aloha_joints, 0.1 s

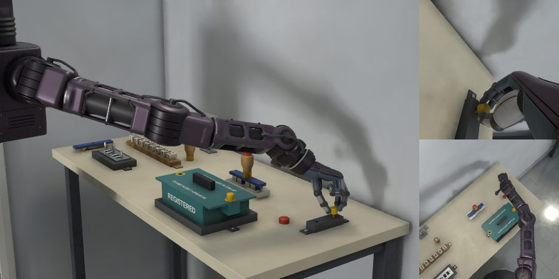R joints 64 58 -72 42 50 -37 19, 563 -612 42, -2 -37 -93, 91 -39 13, 11, tips 12 26 105, 21 49 106, 5 50 105, -8 34 53, -17 33 48. Torso joints 623. Base. Camera -501 -1494 585, 60 75 -27, 78 -62 -1
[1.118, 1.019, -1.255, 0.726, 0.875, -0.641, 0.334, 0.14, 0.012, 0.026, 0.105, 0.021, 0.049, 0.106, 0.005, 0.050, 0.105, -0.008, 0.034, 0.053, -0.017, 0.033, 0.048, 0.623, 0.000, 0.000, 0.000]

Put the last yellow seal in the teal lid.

[1.178, 1.090, -1.322, 0.843, 0.911, -0.678, 0.342, 0.00, 0.013, 0.036, 0.102, 0.019, 0.043, 0.104, 0.005, 0.047, 0.104, -0.008, 0.034, 0.052, -0.018, 0.033, 0.046, 0.623, 0.000, 0.000, 0.000]
